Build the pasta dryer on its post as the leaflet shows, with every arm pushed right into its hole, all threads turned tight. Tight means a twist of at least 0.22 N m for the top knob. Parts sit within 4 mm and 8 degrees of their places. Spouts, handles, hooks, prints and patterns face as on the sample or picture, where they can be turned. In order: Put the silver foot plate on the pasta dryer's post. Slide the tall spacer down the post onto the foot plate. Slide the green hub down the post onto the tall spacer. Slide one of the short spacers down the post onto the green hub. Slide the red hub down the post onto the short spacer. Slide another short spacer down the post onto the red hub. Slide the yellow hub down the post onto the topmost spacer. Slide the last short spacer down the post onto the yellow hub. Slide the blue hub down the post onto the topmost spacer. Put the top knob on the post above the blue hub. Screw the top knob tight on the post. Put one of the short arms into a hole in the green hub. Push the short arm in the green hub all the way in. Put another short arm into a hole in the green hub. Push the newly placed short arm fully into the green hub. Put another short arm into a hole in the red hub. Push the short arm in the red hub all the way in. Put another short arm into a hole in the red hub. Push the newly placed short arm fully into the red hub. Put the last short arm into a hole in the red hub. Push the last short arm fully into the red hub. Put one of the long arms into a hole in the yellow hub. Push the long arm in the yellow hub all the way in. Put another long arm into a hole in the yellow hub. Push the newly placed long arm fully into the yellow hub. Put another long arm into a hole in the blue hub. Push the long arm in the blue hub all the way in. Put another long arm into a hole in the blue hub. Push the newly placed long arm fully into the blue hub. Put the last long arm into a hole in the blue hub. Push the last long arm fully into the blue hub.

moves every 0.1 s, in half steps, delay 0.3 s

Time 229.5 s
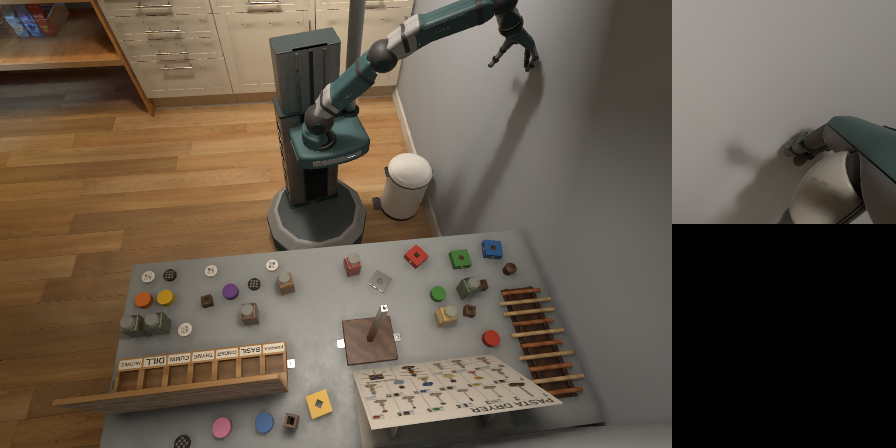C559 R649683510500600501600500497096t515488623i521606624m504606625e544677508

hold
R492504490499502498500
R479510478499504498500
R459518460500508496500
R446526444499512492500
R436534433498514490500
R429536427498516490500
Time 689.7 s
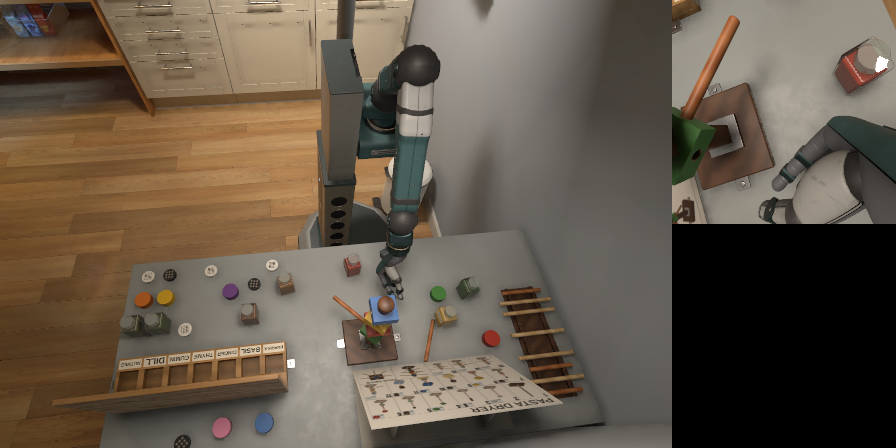C559 R551746336535552422454582533007t516531625i515564627m506544574e548626422

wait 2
R499494513
R499488526
R503486535
R512490536500498500500
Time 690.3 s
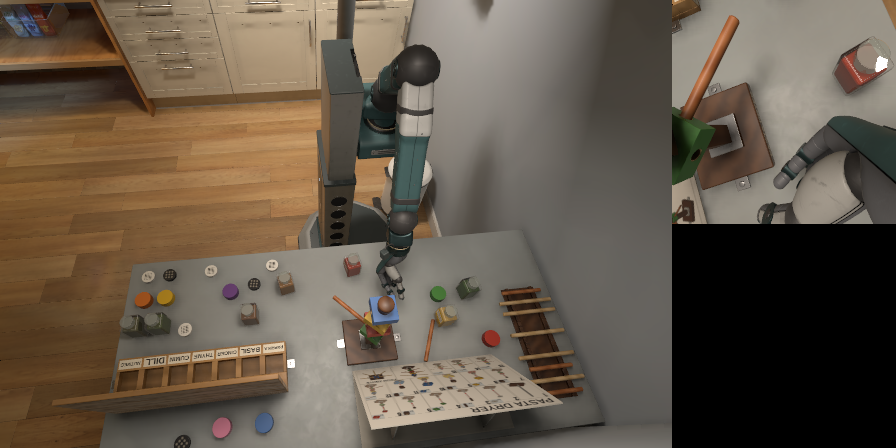C559 R551746336535552422454582533009t515529625i515564626m506544574e548626422

R520496535500496500500
R525498531500494500500
R529498530499496498500
R532498522497500497500
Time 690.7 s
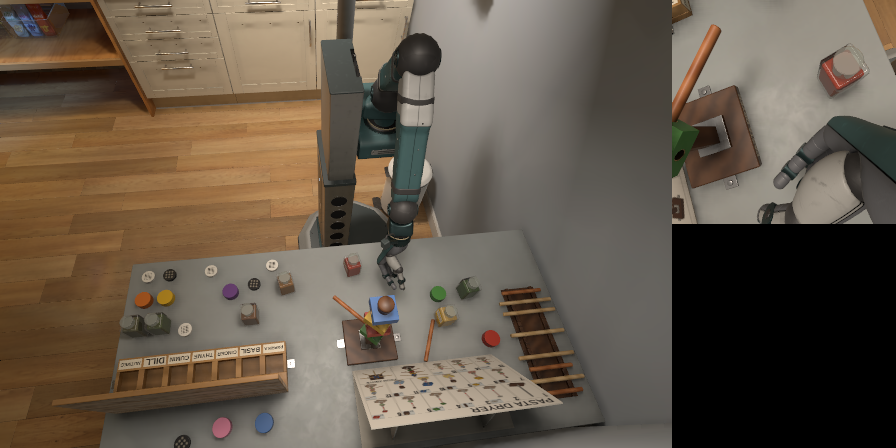C559 R552744343536551422454582533009t515529625i515564626m506544574e549622427

R530498506493506492500
R528496489492510490500
R522496485492512490500
R517496487493510492500
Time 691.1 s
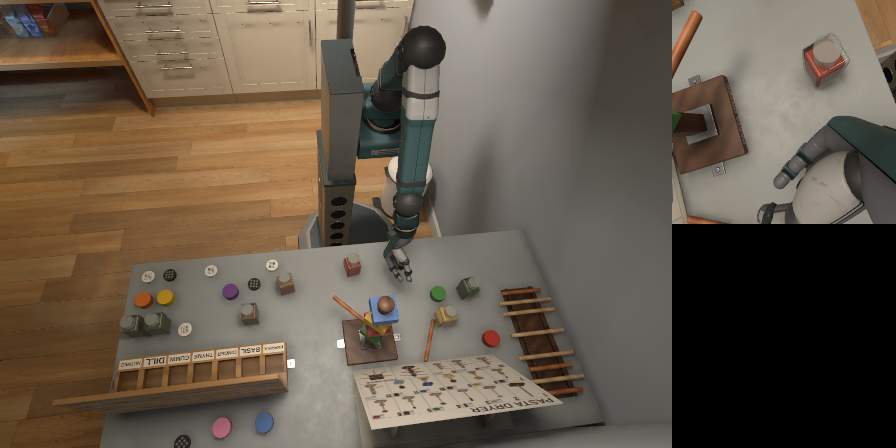C559 R558743348538549422455584531009t515529625i515564626m506544574e551620430

hold
R503498497
hold
hold
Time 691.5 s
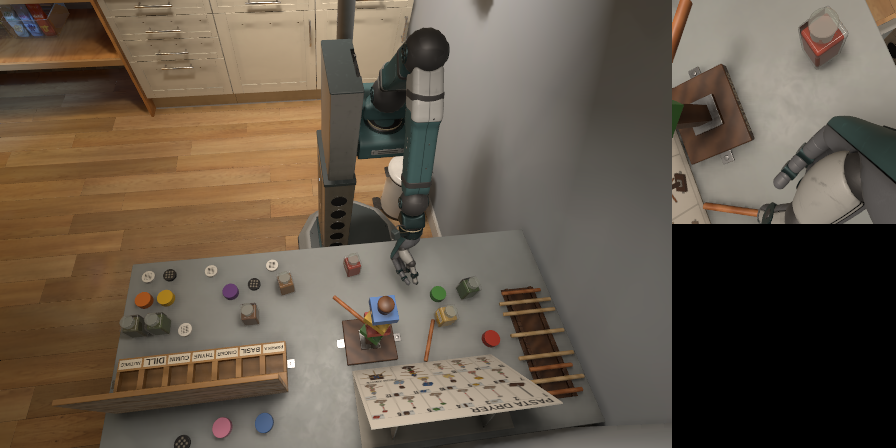C559 R561742345535543416462588529009t515529625i515564626m506544574e553621429

R514500508499492503500
R525500516498482507500
R534500521499478509500
R536500522497476510500
R542498525495472510500
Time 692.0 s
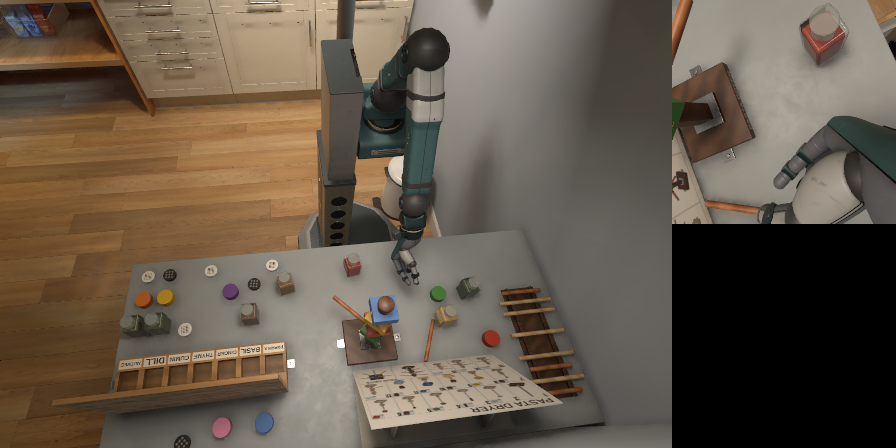C559 R562742345536543417461588528009t515529625i515564626m506544574e553621429

R549498528496468512500
R555498532497464514500
R557500532497464514500
R557500532494464513500
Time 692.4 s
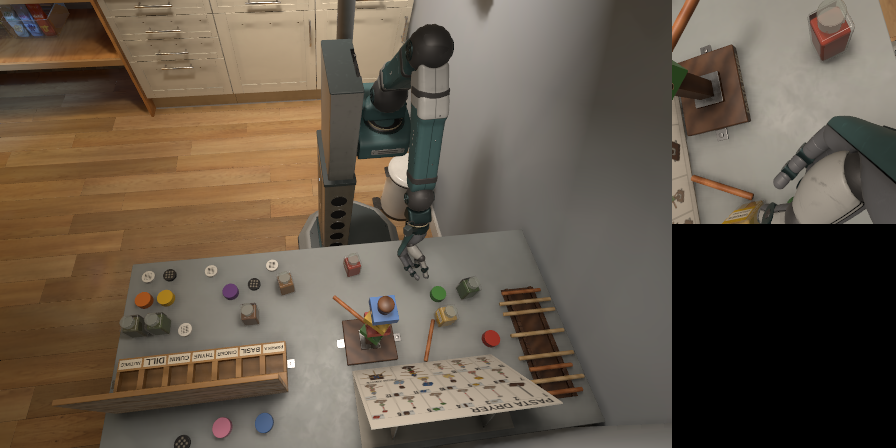C559 R570742350547544423451585519009t515529625i515564625m506544574e556619431

R557500532494462513500
R557500532494462513500
R557498532494464513500
R557500532494464513500
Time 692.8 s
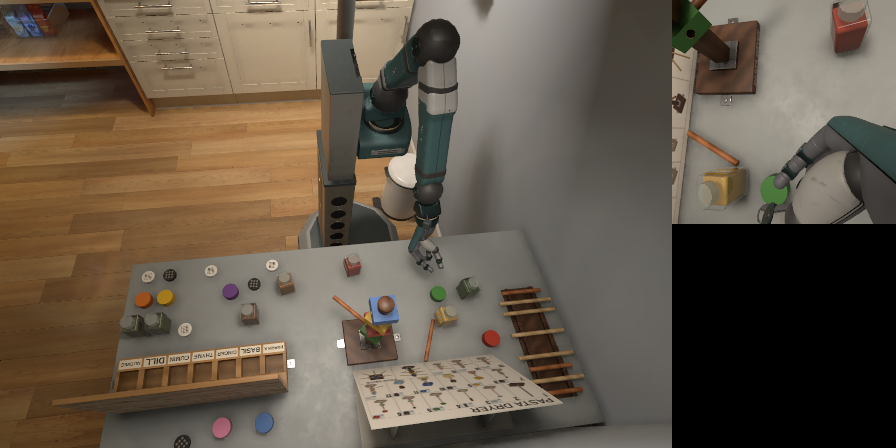C559 R581742357560547435440580503009t515529625i515564625m506544574e559618434

R557498532494462513500
R556498530494462513500
R558498529494464513500
R559500531494464511500
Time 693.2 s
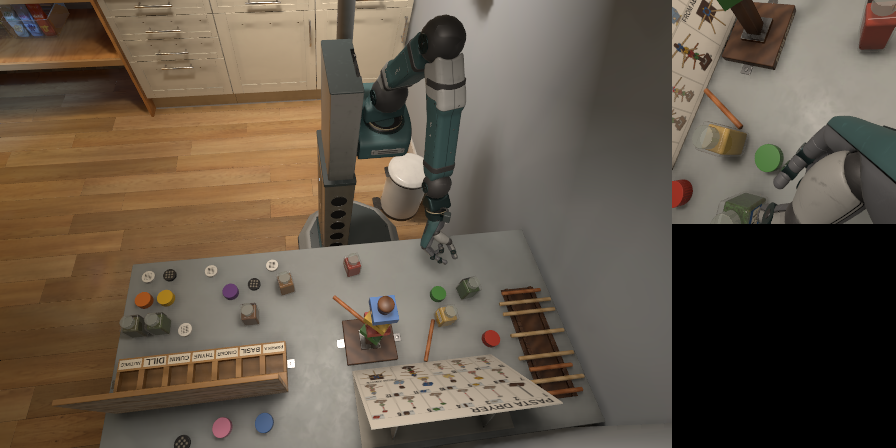C559 R593742364570551451435574483009t515529625i515564625m506544574e563617436

R557500532492464512500
R556498530492462512500
R556498530492462512500
R559498531492464512500
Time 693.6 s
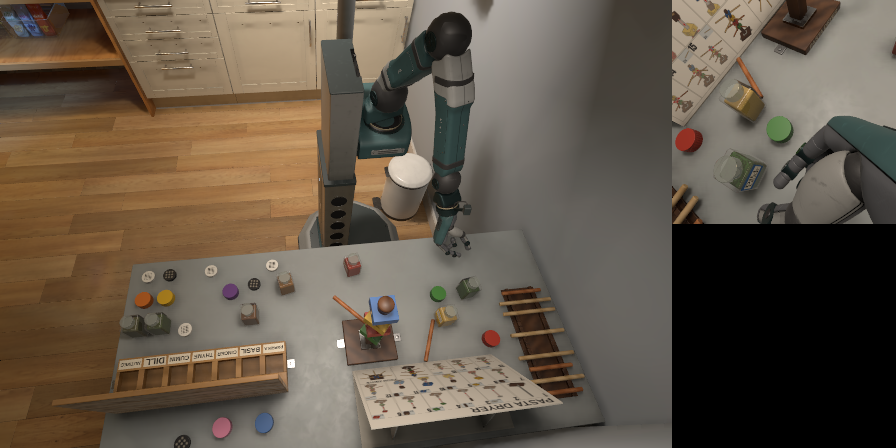C559 R603742370576556466435567465009t515529625i515564626m506544574e567617438

R559500531492464512500
R559498531492464512500
R557498532492464512500
R557498532491464510500
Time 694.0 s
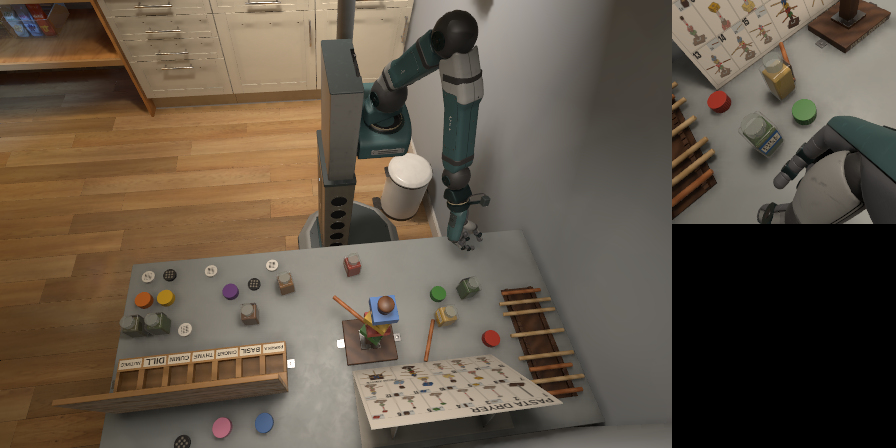C559 R616742377577561484442558443009t515529625i515564626m506544574e570617440

R559498531489464511500
R559498531489462511500
R559498531489464511500
R560498533489464511500
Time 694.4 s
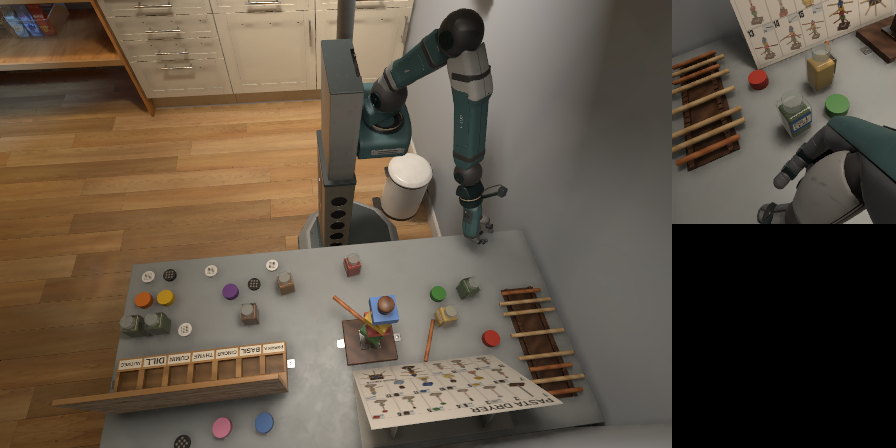C559 R627742384574567500455550426009t515529625i515564626m506544574e574617442

R560498533488464509500
R560498533488464509500
R560498533488464509500
R557498532488466509500
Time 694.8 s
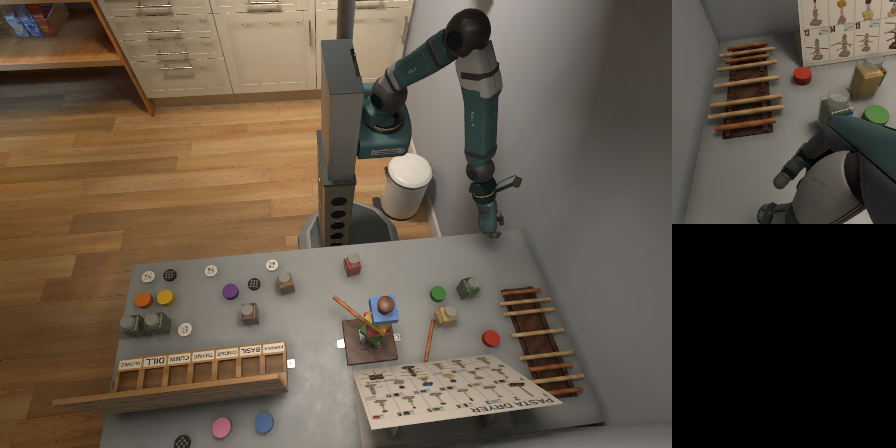C559 R638742390567573513473540413009t515529625i515564626m506544574e579618444

R552500529490468508500
R544500526492474507500
R538498522491478505500
R534498521493480503500
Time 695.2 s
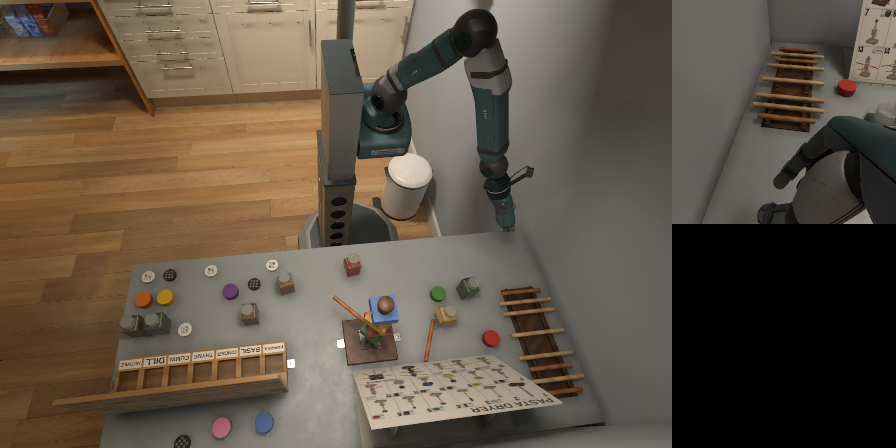C559 R649742397557579522494531405009t515529625i515564626m506544574e583619446

R531498520493482505500
R522500513495488504500
hold
hold
